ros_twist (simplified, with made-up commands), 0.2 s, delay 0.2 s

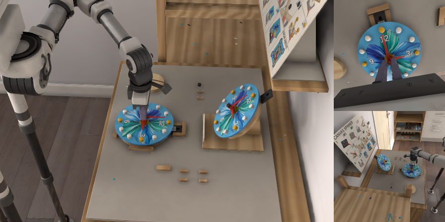R 560 77 83, 1 0 -100, -7 -100 0, 13. Base. Camera 659 -942 1089, -1 72 -70, 100 1 -1

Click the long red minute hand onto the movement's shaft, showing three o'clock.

twist: {linear: {x: 0.000, y: -0.001, z: -0.032}, angular: {x: 0.00, y: 0.00, z: 0.00}}
gripper: {position: 0.000}
cmd_vel: {linear: {x: 0.000, y: 0.000}, angular: {z: 0.00}}
